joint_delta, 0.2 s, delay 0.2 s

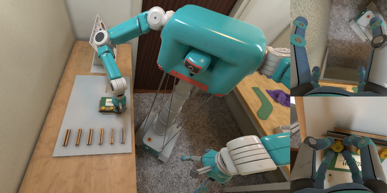R joints 30 56 -57 111 55 -80 147, 349 -294 52, 0 0 -100, -1 -100 0, 26, tips 0 -20 123, 20 0 123, 0 19 122, -20 0 122. L joints 97 46 -94 83 -73 76 -37, 518 179 298, 0 0 -100, 0 -100 0, 126, tips 0 73 123, 73 0 123, 0 -73 123, -73 0 123. Torso joints 606. Base. Camera 714 -18 793, -57 -20 -79, -48 87 13

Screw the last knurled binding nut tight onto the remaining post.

R572534400509529559022502t500499500i501500500m500501501r499500501 L501501500500501501500500 T499 B500500500
